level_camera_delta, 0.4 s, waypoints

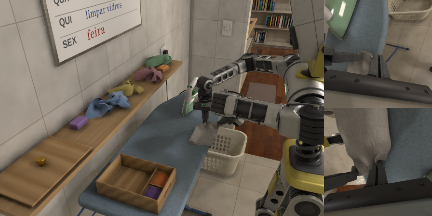R 209 747 1156, 8 100 -3, -94 8 32, 2. L 288 749 1143, -40 75 52, 77 59 -25, 2. Base. Camera 1653, -1 50 87, 100 2 0

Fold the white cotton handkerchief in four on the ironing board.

R500500500499500499528 L500500500500500500528
